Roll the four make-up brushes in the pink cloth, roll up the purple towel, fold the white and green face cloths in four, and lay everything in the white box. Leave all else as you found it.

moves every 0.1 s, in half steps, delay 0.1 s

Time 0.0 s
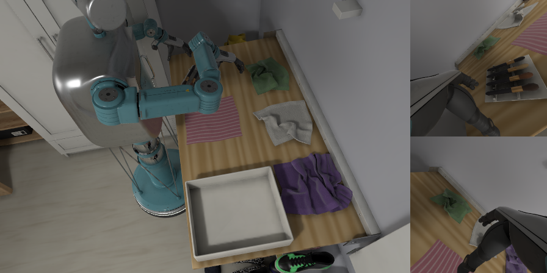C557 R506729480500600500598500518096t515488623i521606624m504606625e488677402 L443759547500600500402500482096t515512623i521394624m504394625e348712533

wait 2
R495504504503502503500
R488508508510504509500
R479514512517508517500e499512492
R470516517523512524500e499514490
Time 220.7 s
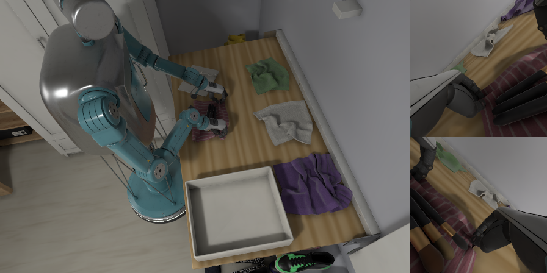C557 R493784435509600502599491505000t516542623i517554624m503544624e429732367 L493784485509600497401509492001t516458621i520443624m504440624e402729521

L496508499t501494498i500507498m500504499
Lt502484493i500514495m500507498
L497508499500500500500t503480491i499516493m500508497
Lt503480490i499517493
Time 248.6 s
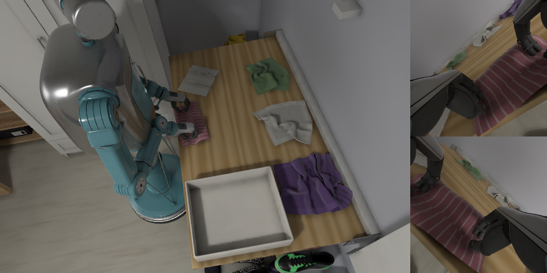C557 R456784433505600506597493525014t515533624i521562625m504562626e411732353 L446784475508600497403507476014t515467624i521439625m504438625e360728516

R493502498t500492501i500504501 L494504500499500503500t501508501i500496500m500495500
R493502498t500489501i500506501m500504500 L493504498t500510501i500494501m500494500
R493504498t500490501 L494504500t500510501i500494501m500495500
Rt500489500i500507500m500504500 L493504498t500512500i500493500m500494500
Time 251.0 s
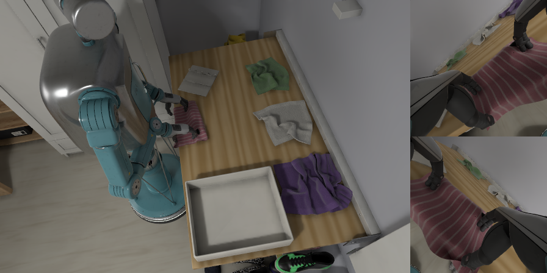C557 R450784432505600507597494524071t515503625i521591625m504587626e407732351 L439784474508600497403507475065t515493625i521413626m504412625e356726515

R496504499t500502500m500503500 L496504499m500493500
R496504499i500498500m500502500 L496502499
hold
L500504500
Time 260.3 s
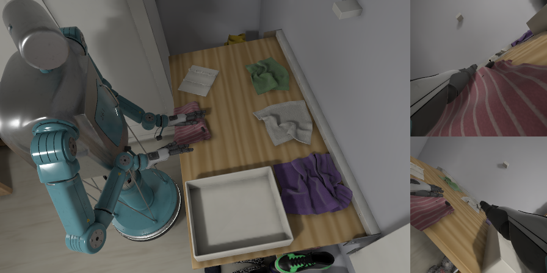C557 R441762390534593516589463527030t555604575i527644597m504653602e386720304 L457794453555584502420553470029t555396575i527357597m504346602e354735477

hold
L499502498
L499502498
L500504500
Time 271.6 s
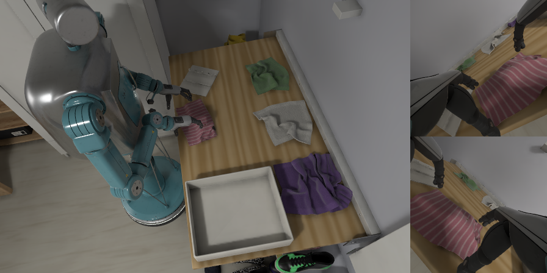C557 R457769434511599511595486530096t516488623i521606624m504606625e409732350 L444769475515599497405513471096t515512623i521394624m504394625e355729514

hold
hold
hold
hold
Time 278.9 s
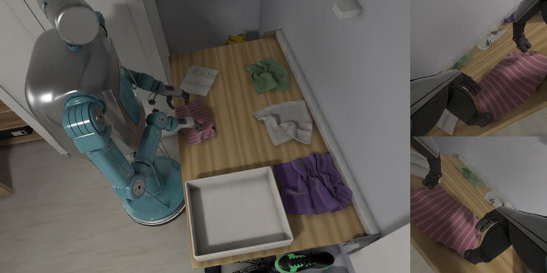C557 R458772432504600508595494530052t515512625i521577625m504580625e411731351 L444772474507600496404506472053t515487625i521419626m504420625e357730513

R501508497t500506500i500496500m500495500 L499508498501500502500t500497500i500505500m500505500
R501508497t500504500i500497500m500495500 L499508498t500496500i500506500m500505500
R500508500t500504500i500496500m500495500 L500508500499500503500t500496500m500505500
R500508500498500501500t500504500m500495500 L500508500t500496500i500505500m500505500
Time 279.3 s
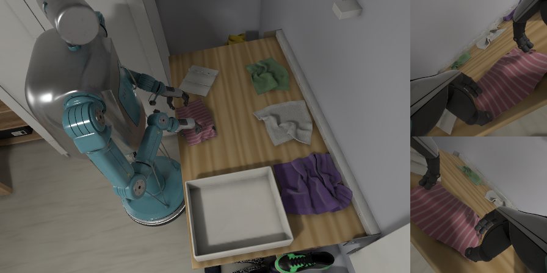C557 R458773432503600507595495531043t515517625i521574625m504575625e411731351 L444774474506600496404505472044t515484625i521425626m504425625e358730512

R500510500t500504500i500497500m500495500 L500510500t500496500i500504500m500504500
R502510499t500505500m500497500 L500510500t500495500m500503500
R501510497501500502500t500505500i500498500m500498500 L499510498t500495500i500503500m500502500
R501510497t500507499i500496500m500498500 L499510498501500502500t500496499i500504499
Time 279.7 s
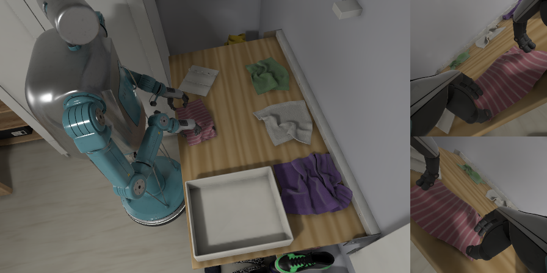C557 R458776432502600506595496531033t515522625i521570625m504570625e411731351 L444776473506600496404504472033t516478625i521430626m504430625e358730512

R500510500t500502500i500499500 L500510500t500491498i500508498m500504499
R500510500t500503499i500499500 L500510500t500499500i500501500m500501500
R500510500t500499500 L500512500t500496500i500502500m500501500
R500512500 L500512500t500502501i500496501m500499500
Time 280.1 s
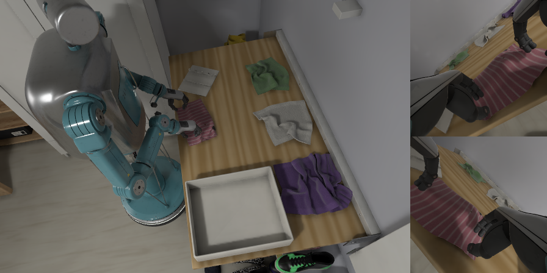C557 R458778432502600506595496531027t516526624i521568625m504568625e411732351 L443778473505600496404503472025t516473624i521435625m504432625e358730512

R500514500 L500512500
R500518500 L500518500
R500520500 L500522500
R500518500 L500518500
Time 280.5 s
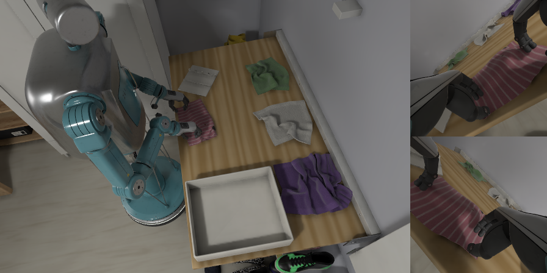C557 R458781432502600506595496531028t515525624i521568625m504568625e410732351 L444782473505600496404503472027t515474624i521432625m504432625e358730511

R500514500 L500514500
R500508500 L500508500
hold
hold
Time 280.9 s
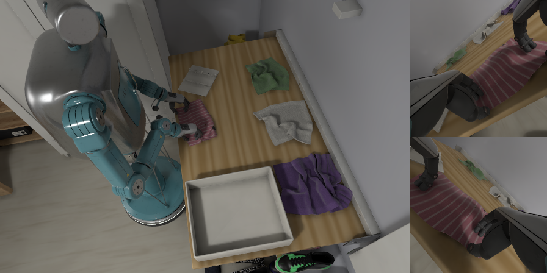C557 R458783432502600506595496531028t515525624i521568625m504568625e410732351 L443783473505600496404503472027t515474624i521432625m504432625e357730511

hold
R500502500 L500502500
R500504500 L500504500
L500504500
L500504500t500501500
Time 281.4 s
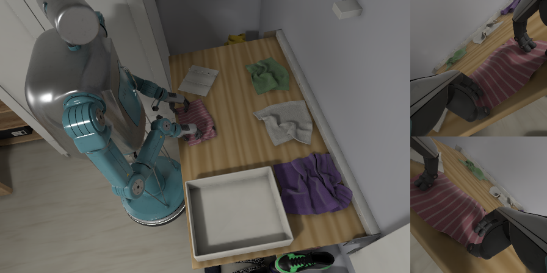C557 R458784432502600506595496531028t515525624i521568625m504568625e410732351 L443784473505600496404503472027t515474624i521432625m504432625e357730511

R500502500
R500504500t500502500i500498500m500498500 Lt500499500i500502500m500502500
R503504501t500504500m500499500 L502504499t500495499i500503499m500501500
R504504501499500498500t501511498i500494499m500497499 L504504501501500497500t501488497i500507498m500503499
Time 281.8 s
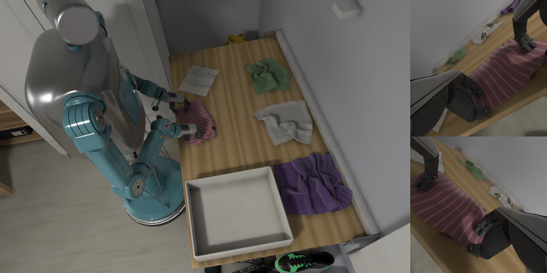C557 R458784432502600506595496531026t515526624i521567625m504567625e410732351 L444784473505600496404503472026t515474624i521433625m504433625e358730511

R507502502501500496500t502518495i500489497m500494498 L507504502501500496500t502481495i500510497m500504498
R507502502t500499500i500499500m500499500 L505502502501500496500t502483495i500510497m500505498
R505500502501500497500t499494502i500503501m500502501 L505500502501500496500i500507498m500504499
R505500502501500496500t499497502i500502501m500501501 L505502502t500494498i500505499m500503500
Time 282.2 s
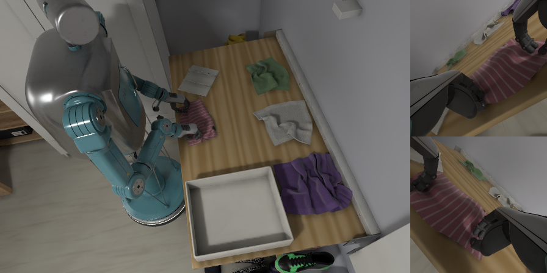C557 R460784432504600507595494531016t516533623i521563624m504565625e410732352 L445784474507600496404506472002t517457620i521443622m504437623e357730511

R504502501501500496500t500509498i500494498m500497499 L505504502501500497500m500503500
R504504501501500497500t501517495i500489497m500494498 L506504500502500495500t500495499i500505499
R503504501501500497500t501515495i500490497m500494498 L504504501t500493499i500506499m500503500
L500504500t500493498
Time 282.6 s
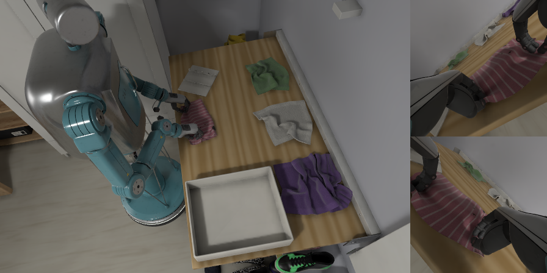C557 R460784432507599508595491530000t516545620i521555623m504560623e410732352 L446785474510599497404509472000t516456621i521442624m504441623e357731510

R500500500i500495499m500497500 Lt501492498i499508498m500503500
R500500500t499489505i500506503m500503503 L500500500t501492497i499509497m500503500
Rt499493505i500503503m500500503 Lt501491497
Rt499495504i500501502m500498502 Li500510497m500503500
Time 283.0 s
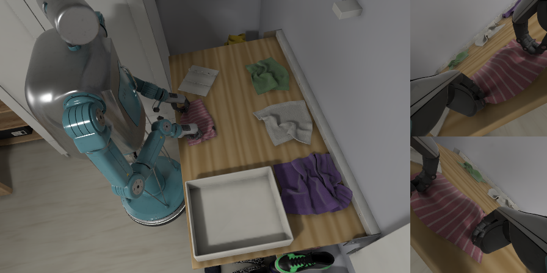C557 R461784432507599508595491531003t515541623i521558625m504560625e410732352 L446784474510599497404509472000t516456621i521443624m504443623e357731510

Rt500500501i500496500m500496500 Lt501490496m500502499
Rt500502501i500494500m500494500 Lm500503499
Rt500503501i500495500m500494500 Lt501489496i499511496
Rt500503501i500495500m500495500
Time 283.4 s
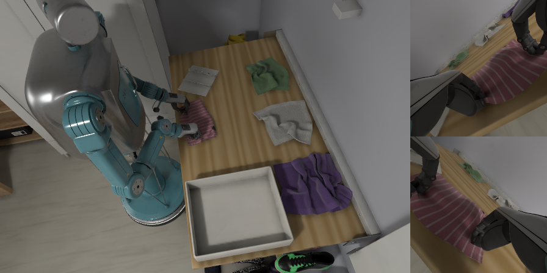C557 R460784433507599508595491531000t515542625i521554626m504554626e410732352 L446784474510599497404509472000t516456621i522443625m504444623e357731510

Rt500504500i500494499m500494500
Rt500504499i500493498m500494499 Lm500503499
Rt501506498i499494498m500498499
R502506499t502516494i498488495m500494497 L501504502
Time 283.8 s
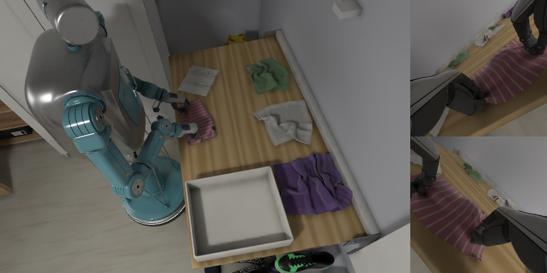C557 R460784433507599508595491531000t515543625i522552626m504550626e410732352 L446784474510599497404509472000t516456622i522443625m504444624e357731510

R502504499t503524491i498484493m500493496
L501504502500500500500
Rt503523491
hold
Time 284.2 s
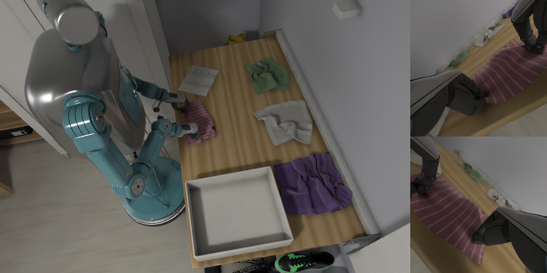C557 R461784433507599508595491531000t513544625i517552626m503548625e410732352 L446784474510599497404509472000t516456622i522443625m504445624e357731510

R499506498i503483493
hold
hold
R500500500500500500500
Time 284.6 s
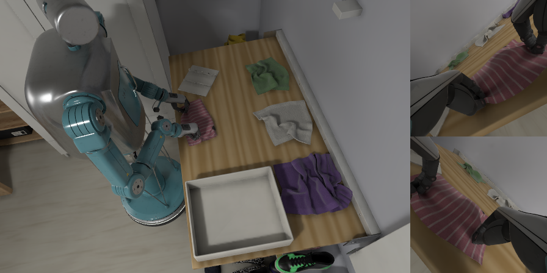C557 R461784433507599508595491531000t513545625i516552626m503548625e410732352 L446784474511599497404509472000t516456622i522443625m504445624e357731510

R500498500t504519492i503484494m501495497
R502496499t503511496i503489496m501498498
R501492497t503496499i503500499m500505500
R499490498t502499500i501499500m501502501
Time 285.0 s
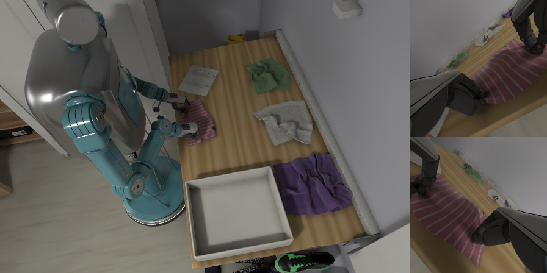C557 R461782432507599508595491531000t514543625i520552626m503551625e410732351 L446784474510599497404509472000t516456622i522443625m504445624e357731510

R495494498t501494499i501505500m500506500
R492496496499500498500t501497500i501501500m501503501
R489498493t501492500i501506499m500508500
R489498493t500499500i501505500m500501500
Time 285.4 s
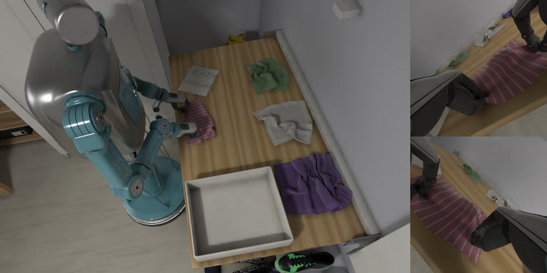C557 R459782432508599508595490531001t515538624i521553626m504555626e408732350 L446784474510599497404509472000t516456622i522443625m504445624e357731510

R491500493t500495500i500508499m500505500
R492500494t500491500i500510499m500509500
R495504498t500490500i500510499m500511500
R498508501i500507500
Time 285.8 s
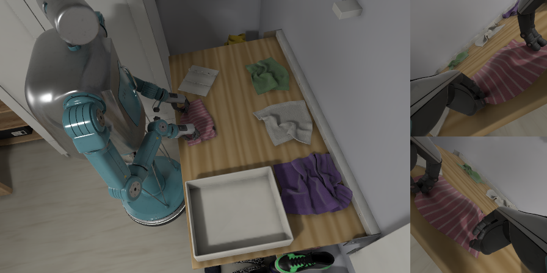C557 R457782430508599508595490531022t515529624i521565625m504566625e407732349 L446784474510599497404509472000t516456622i522443625m504445624e357731510

R501512502499500498500m500503500
R500512500
R500508500
hold
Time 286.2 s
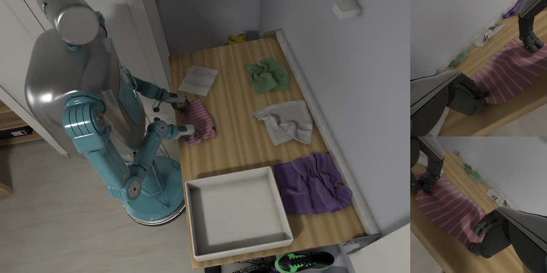C557 R457783431509599508595489531025t515528624i521567625m504567625e407732349 L446784474511599497404509472000t516456622i522443625m504445624e357731510

Rt501498500
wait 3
Rt501498501
hold
hold
R500504500
hold
Rt501497501
hold
hold
R500504500
hold
hold
R498500501
R497498499t501496500i500502500m500502500
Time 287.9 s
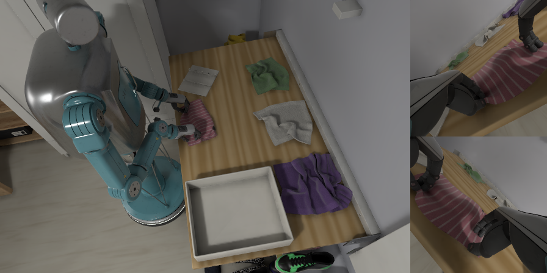C557 R458783431509599507595490531026t515526625i521567625m504567625e407732350 L446784474510599497404509472000t516456622i522443625m504445624e357731510

R495500498501500502500t501496500
R495502498t500499500i500501500
R496502499501500502500t499501500
hold
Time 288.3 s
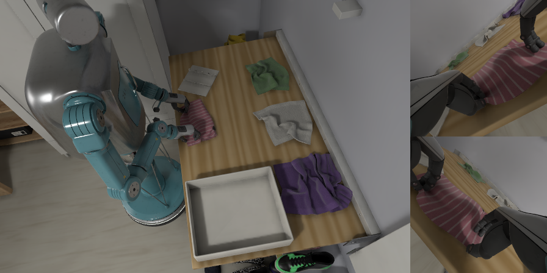C557 R456783430507599508595491531030t516524625i521569625m504569625e406732349 L446784474510599497404509472000t516456622i522443625m504445624e357731510

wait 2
R501502502
R501504502
R503506501
R502506499t501501499
hold
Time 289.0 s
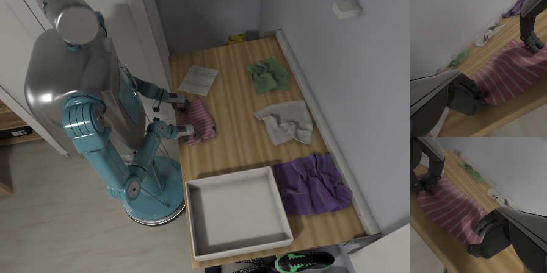C557 R456783430507599508595491531030t515524624i521569625m504569625e406732349 L446784474511599497404509472000t516456622i522443625m504445624e357731510

hold
Rt501502500
hold
Rt501500500
R504504501501502497500t501505499i500496499m500498499
R505504502502502495500t501511498i500493499m500496499
R505504502502500495500t501517496i499489497m500494498
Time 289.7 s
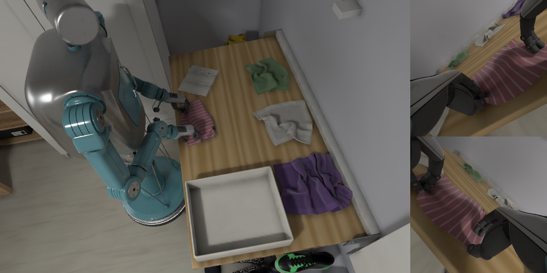C557 R457784431508599509595489530024t516527623i521565625m504567625e406732349 L446784474511599497404509472000t516456622i522443625m504445624e357731510

R504502501501500496500t501513497
R504500501501500496500t501512497i500492498m500495499
R503500503502500495500t501506499m500496500
R505502502502500495500t500506498i500495499m500496499
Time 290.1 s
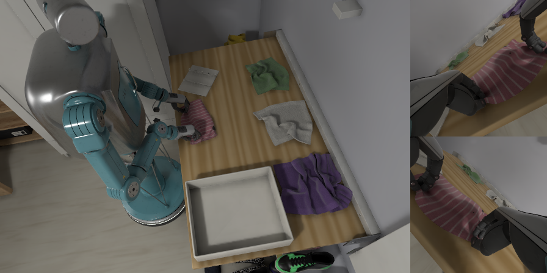C557 R458784431511599510594486530001t517542620i521555622m504561623e405732349 L446784474510599497404509472000t516456622i522443625m504445624e357731510

R504504501501500496500t500505498i500496499m500496499
R504504501501500496500t500506498i500495499m501496499
R503504503
R500500500500500500500t499490505i500506503m500503503 L500500500
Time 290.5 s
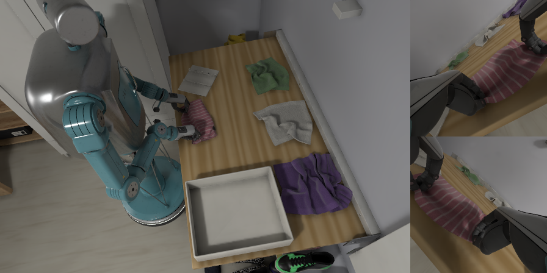C557 R459784431514598510594483530000t516544620i521554623m505557622e405732349 L446784474510599497404509472000t516456622i522443625m504445624e357731510

Rt499494505i500502503m500501503
Rt499495504i500501502m499499502 Li499512496
Rt499500502i500496501m500496501
Rt499502501i500494500m500495500 Lt501488496m500503499
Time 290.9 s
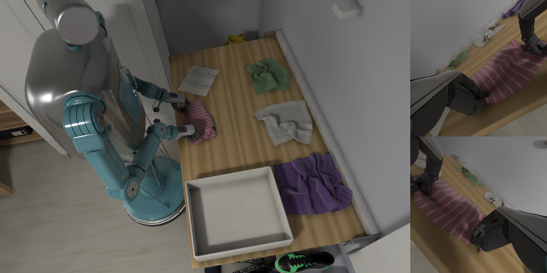C557 R459784431514598511594483530000t516542624i521556626m504557625e405732349 L446784474510599497404509472000t516456622i522444625m504445624e358731510

Rt499503501i500494500m500495500 Lt501488495
Rt500504500i500492498m500494499
Rt500504500m500495500 Lt501487495m500504499
Rm500495500 Li498512495
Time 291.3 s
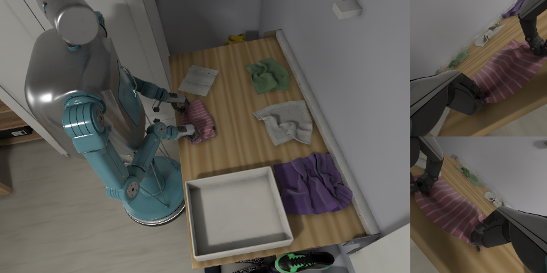C557 R458783431514598511594483530000t515543625i522552626m504551625e405732349 L446784474510599497404509472000t516456622i522443625m504445624e358731510

Rt500504498m500499499
R501506497t501513496i498488496m500495498 Li498513495
Rt502521492i497483493m501493496
R502504499t502523491i497482492m501492496
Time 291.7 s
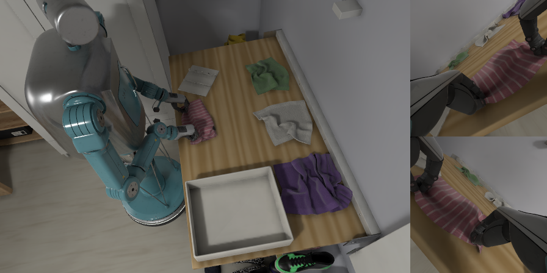C557 R459784431514598511594484530000t515545625i523551626m504548625e405732349 L446784474510599497404509472000t515456622i521443625m504445624e358731510

R502504499
Ri495485493
hold
hold
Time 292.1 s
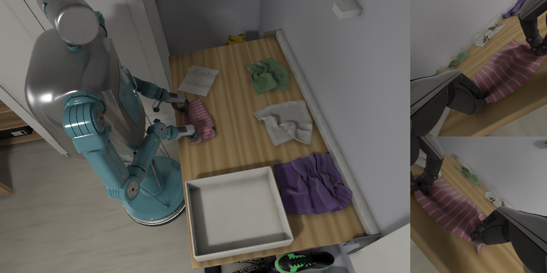C557 R459784431514598510594484530000t514548624i521552626m505547624e405732349 L446784474510599497404509472000t515456622i521443625m504445624e358731510

R502500499i498482492 L501500502
R504496501 L503496501
R506490500 L505490502
R507484502 L507486502t502486494
R507482502 L507484502
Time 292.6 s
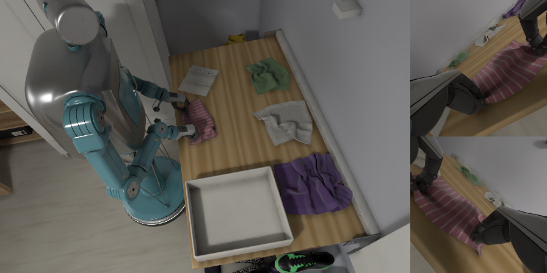C557 R460782431514598510594484530000t514548624i521551626m505547624e406732349 L447782474510599497404509472000t515456622i520443625m504446624e358731511

R507482502 L509482501
R507484502 L509482501
R507484502t501496500i500499499m499503501 L506484500
R504486501 L504486501
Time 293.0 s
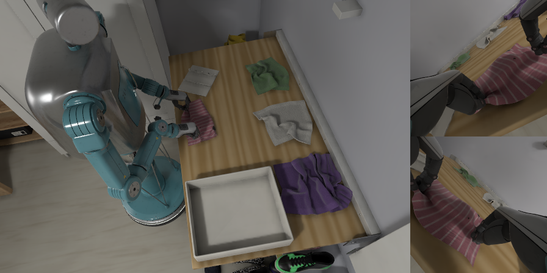C557 R461778431514598510594484530000t514547624i522552626m504547624e407732349 L449779474510599497404509472000t515456622i520443625m504446624e359731511

R503490501 L504490501
R503496501t501503498i499494498m500501500
Rt500501499i499496499m500502501
L500500500
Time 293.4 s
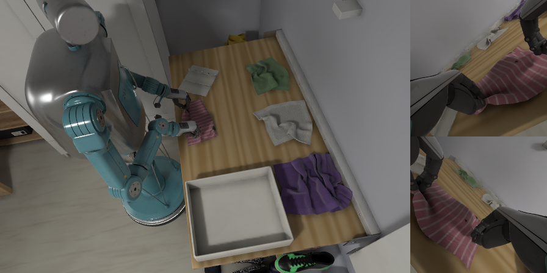C557 R462777432514598510594484530000t514545623i522552626m504548624e407732350 L449777474510599497404509472000t515456622i520443625m504446624e360731511

Ri500497499m499502501
Rt500500499m499502501
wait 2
Rt500499500i500499500m499503501
R498500501499500503500t500496500i500501500m499505501
R498500501498502507500t500488501i501510501m499511502
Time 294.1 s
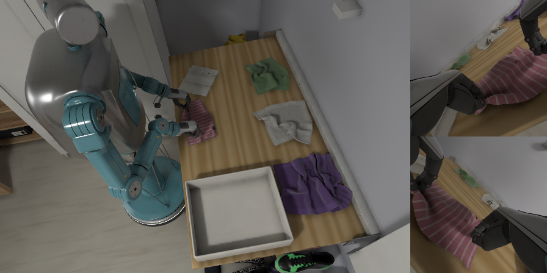C557 R462777432514599510594484530000t514544623i523552626m503550625e407732350 L449777474510599497404509472000t515456622i520443625m504446624e360731511

R498500501496502508500t500493501i501505500m499506501
R498502501496502508500t500490501i499509500m500508500
R499502503498502507500t500496501i499503500m501503500
R499504503498502507500t501492501i499508500m501508500
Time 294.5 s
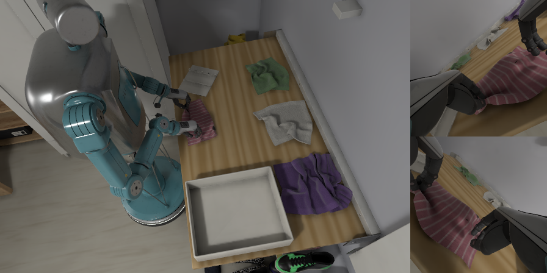C557 R461778432508599508595490529012t514533624i522561626m502560626e408732351 L449777474510599497404509472000t515456622i520443625m504446624e360731511

R498504501498502507500t501498501i499502500m501503500
R498504501t501494500i499506499m501507499
R500504500499500504500t500499500i499501500m501501500
R500506500t500494500i500506500m501506500
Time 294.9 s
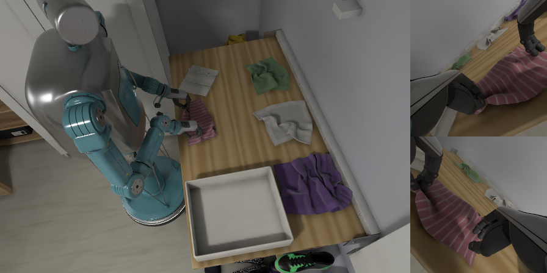C557 R460778432504600507596494528023t515528624i521566626m504566625e409732353 L449777474510599497404509472000t515456622i520443625m504446624e360731511

R500506500499500503500t500499500i500501500m501501500
R499506503t500494500i500506499m500506499
R501506502499500503500m500505500
R500510500
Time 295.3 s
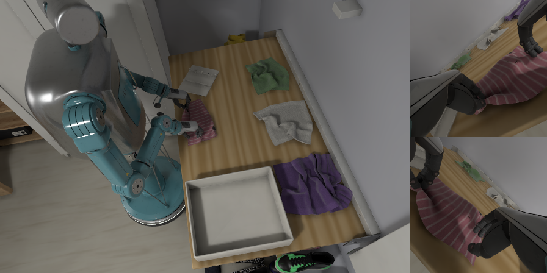C557 R460780432502600506596496528032t515524624i521570625m504571625e409733353 L449777474510599497404509472000t515456622i520443625m504446624e360731511

R500514500i500502500
R500514500
R500512500
hold
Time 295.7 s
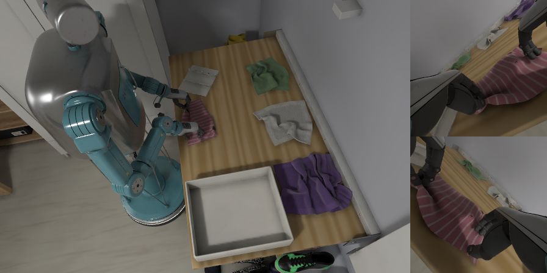C557 R460782432502600506596496528036t514522624i521572625m504573626e409733354 L449777474510599497404509472000t515456622i520443625m504446624e360731511

hold
hold
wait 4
R500504500
R500508500
